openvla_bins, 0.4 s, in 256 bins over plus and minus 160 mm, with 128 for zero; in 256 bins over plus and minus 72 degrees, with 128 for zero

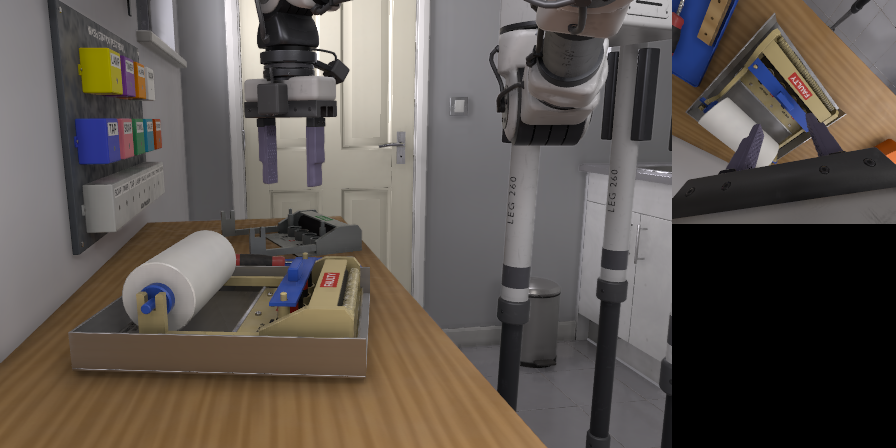R -57 -62 710, 1 98 19, 85 9 -52, 60. Base. Camera 278, -1 -98 -19

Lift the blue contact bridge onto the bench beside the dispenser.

129 142 130 127 70 117 138 128 128 128
